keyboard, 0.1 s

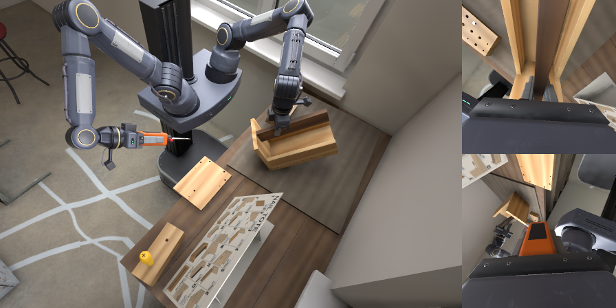R -191 713 500, 74 53 41, -66 52 54, 42. L 249 760 602, 11 99 1, 5 1 -100, 18. Base. Camera 970, 8 84 53, 100 -9 0

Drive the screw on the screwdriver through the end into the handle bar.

R> a16 r7 s2 k5 q4 j2 x10 L> a14 f7 l5 x18
